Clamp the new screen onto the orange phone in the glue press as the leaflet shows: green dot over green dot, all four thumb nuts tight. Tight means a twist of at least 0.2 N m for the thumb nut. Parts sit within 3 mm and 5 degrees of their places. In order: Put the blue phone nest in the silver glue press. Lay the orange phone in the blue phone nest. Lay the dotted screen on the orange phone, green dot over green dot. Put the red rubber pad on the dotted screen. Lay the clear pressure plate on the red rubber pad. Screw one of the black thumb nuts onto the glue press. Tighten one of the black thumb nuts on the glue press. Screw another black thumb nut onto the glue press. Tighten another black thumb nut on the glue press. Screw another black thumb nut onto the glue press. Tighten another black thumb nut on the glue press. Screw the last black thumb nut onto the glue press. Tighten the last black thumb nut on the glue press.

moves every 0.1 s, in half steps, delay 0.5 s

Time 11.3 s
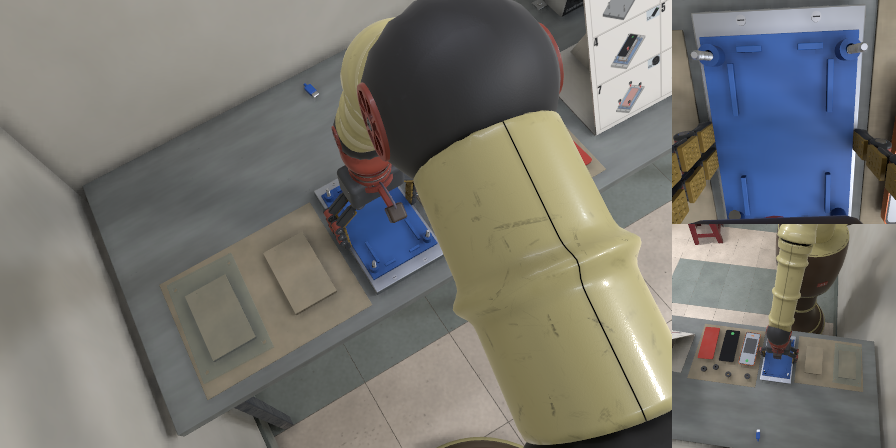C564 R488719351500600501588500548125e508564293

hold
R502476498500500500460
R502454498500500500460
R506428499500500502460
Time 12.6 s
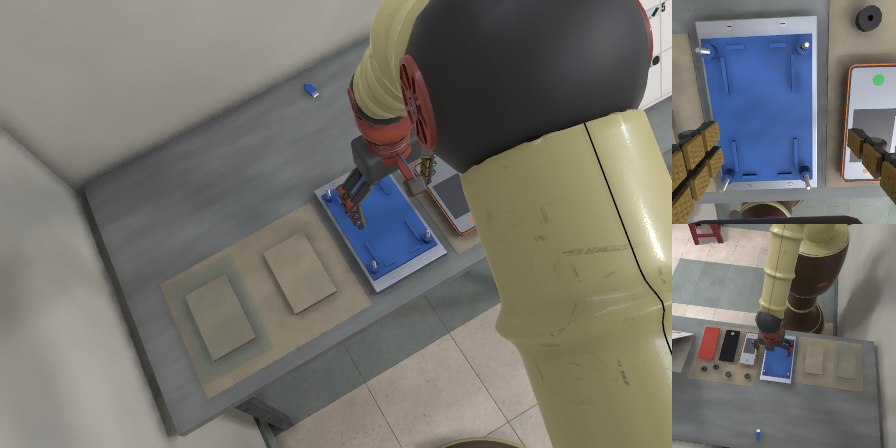C564 R498703353500600501588500547117e516553288

R521498503
hold
hold
hold
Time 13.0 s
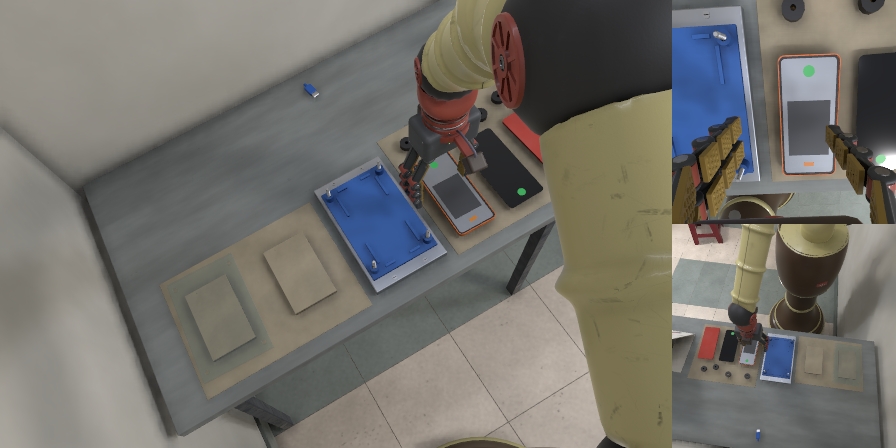C564 R517703360499600500588501547081e527554291

R500516500
R499536504500502500500
R498546502
R498540502
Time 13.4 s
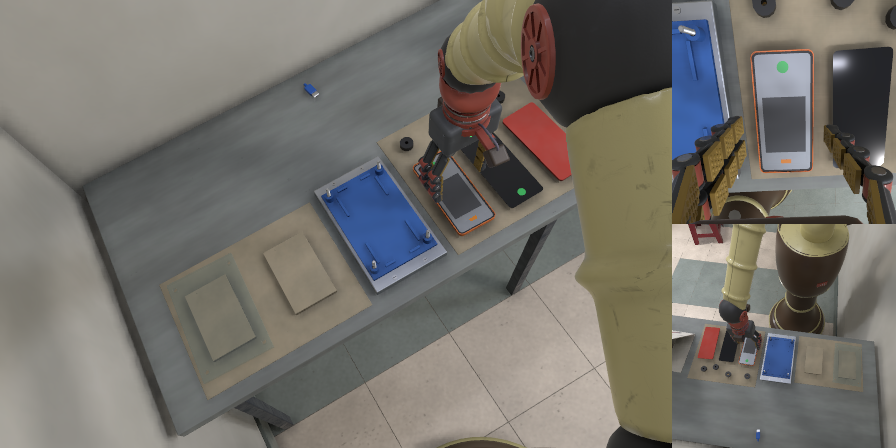C564 R523703362499600500588500547081e530555292

R499532496
R499520496
R502508498
R502500498
